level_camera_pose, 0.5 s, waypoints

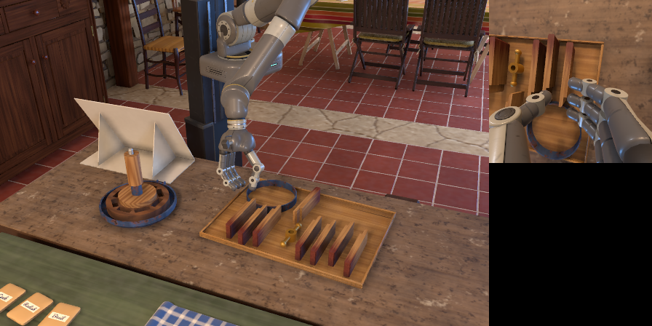R -36 828 1358, 2 94 -33, -90 16 40, 27, tips 0 -46 176, 30 4 174, 0 4 174, -30 4 174. Base. Camera 957, -1 49 87, 100 2 0
R491707590502594467410516540027t500500500i500500500m500500500r500500500 B500500500

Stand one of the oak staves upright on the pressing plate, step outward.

R492726589503594466411517542027i500500501r500500501
